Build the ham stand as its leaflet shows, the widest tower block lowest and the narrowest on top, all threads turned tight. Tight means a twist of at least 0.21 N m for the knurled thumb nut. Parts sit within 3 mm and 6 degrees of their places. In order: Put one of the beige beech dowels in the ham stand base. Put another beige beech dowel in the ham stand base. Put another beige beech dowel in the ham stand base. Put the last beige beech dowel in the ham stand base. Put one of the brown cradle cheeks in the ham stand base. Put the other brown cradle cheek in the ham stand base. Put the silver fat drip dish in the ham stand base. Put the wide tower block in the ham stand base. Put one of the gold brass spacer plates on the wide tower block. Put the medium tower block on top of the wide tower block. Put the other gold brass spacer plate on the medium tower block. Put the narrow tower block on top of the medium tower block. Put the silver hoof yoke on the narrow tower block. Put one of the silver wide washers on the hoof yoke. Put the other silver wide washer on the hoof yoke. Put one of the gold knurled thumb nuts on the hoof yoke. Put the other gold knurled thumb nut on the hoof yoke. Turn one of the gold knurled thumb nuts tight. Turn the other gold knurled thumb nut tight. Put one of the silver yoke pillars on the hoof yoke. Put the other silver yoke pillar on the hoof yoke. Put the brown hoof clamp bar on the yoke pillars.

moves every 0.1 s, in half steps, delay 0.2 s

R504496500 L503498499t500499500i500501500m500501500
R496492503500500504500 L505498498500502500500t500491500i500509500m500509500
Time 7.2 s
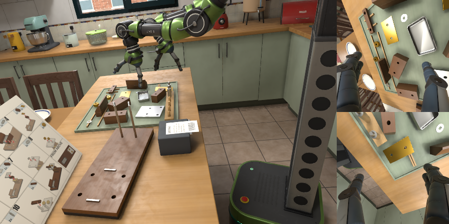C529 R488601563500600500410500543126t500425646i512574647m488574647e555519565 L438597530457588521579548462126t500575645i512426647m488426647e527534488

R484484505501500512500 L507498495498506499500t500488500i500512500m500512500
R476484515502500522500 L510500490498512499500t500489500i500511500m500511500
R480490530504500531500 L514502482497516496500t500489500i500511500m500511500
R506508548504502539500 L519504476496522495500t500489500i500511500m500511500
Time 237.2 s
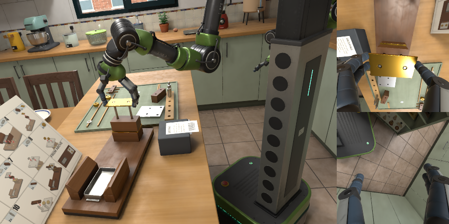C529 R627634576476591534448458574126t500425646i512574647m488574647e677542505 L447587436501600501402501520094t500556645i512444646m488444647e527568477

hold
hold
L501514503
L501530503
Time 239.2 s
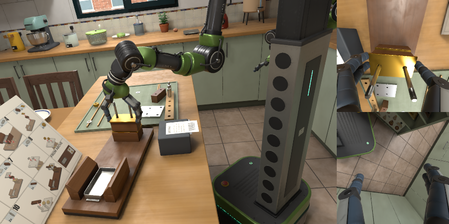C529 R627634576476591534448458574126t500425646i512574647m488574647e677542505 L447602436501600501402501520097t500557645i512443646m488443646e531569480

Lt500508500i500493500m500492500
Lm500494500
L501492503
L501478503i500499500
L501456503
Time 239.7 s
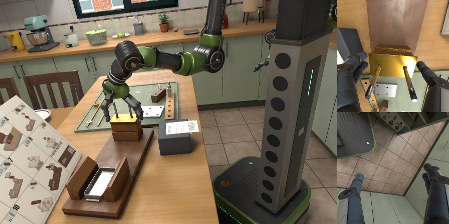C529 R627634576476591535448458574126t500425646i512574647m488574647e677542505 L447602436501600501402501520111t500564645i512436646m488436646e531569480

L502422501
L501396503
L502386505500502500500
L500392513500506500500
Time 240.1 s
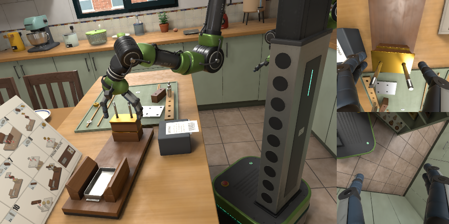C529 R627634576476591535448458574126t500425646i512574647m488574647e677542505 L447597436501600501402501520113t500566645i512435646m488436646e530569479

L499418540500518500500
L498442572500534500500
L500468611500552500500
L502484641499568502500
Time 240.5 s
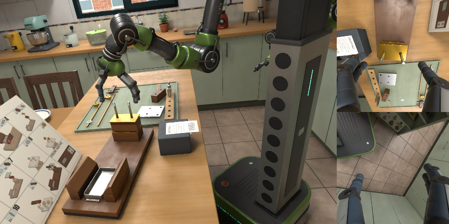C529 R627634576476591535448458574126t500425646i512574647m488574647e677542505 L447581437501600500403501522113t500566645i512435646m488435646e525567476

L507498662499578502500
L514506670499582502500
L519512673501584503500
L524518671501584503500
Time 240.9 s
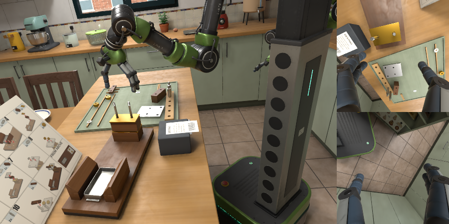C529 R627634576476591535448458574126t500425646i512574647m488574647e677542505 L447578456500600499414501551113t500566645i512435646m488435646e526568481

L532524671502586501500
L535530668502586501500
L542536667502586501500
L547542663504584502500
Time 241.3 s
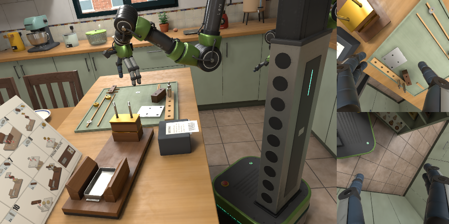C529 R627634576476591534448458574126t500425646i512574647m488574647e677542505 L450580481499600498444501583113t500566645i512435646m488435646e531570488

L553550660504584502500
L557560653504584502500
L563576642503582499500
L568590629501578498500
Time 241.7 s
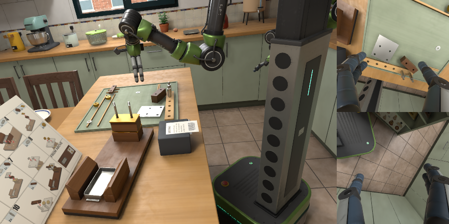C529 R627634576476591534448458574126t500425646i512574647m488574647e677542505 L457586506498600499485500599113t500566645i512435646m488435646e536571493

L565604603502568496500
L559610577500556496500
L545600544500538496500
L532582521499524497500
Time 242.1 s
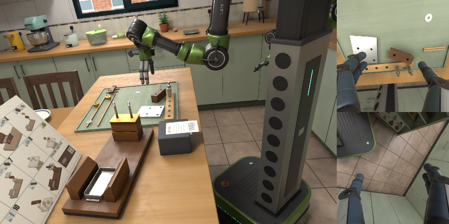C529 R627634576476591534448458574126t500425646i512574647m488574647e677542505 L466598526498600500526500597113t500566645i512435646m488435646e542572495

L519552508499512497500
L511528501
hold
hold
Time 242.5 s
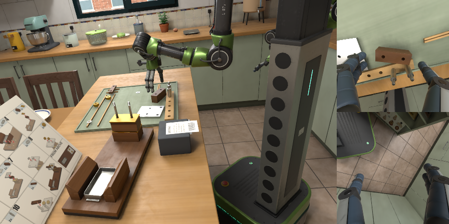C529 R627634576476591534448458574126t500425646i512574647m488574647e677542505 L472611531500600500541500591113t500566645i512435646m488435646e546572495

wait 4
L501500498
hold
hold
hold
